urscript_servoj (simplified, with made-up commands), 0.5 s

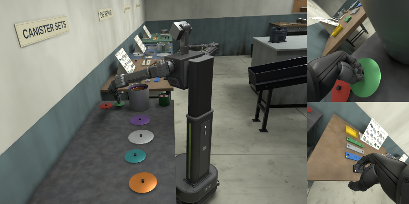R joints 108 79 -111 103 85 -50 12, 527 -377 273, 0 0 -100, 97 25 0, 44, tips 13 11 104, 20 67 105, 5 68 105, -9 34 55, -18 32 50. L joints 71 47 -101 65 117 -31 -46, 602 278 56, 0 1 -100, -71 71 0, 8, tips 12 -27 105, 20 -47 106, 6 -48 105, -9 -34 53, -17 -33 47. Torso joints 770. Base. Camera -1083 1244 908, 71 -58 -41, -65 -76 -5
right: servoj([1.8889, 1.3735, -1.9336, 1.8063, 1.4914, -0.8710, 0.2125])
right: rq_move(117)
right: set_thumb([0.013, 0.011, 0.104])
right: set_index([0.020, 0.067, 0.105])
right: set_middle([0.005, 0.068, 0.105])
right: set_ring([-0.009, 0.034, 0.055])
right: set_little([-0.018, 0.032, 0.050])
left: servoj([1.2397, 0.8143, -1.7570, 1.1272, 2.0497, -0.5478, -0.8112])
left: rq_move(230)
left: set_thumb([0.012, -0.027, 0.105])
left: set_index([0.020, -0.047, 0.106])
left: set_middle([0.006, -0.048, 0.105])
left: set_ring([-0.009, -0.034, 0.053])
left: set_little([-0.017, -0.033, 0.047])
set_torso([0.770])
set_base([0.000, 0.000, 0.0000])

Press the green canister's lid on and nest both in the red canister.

right: servoj([1.8925, 1.3734, -1.9314, 1.8060, 1.4938, -0.8764, 0.2116])
right: rq_move(116)
right: set_index([0.020, 0.068, 0.105])
right: set_little([-0.017, 0.032, 0.050])
left: servoj([1.5838, 0.9645, -1.8326, 1.4213, 1.9166, -0.7275, -0.5097])
left: rq_move(255)
left: set_thumb([0.014, -0.040, 0.101])
left: set_index([0.018, -0.039, 0.103])
left: set_middle([0.005, -0.042, 0.103])
left: set_ring([-0.008, -0.034, 0.050])
left: set_little([-0.017, -0.033, 0.045])
set_torso([0.768])
set_base([0.000, 0.000, -0.0001])
